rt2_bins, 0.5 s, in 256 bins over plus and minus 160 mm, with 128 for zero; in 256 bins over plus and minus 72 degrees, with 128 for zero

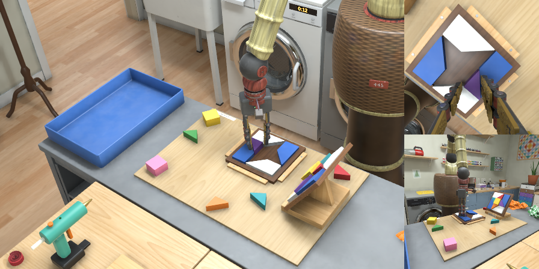R 501 -321 50, 0 0 -100, 46 -89 0, 40. Camera 1734 113 1194, -68 -35 -64, -37 92 -10

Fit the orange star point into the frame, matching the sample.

0 145 126 154 128 128 141 164
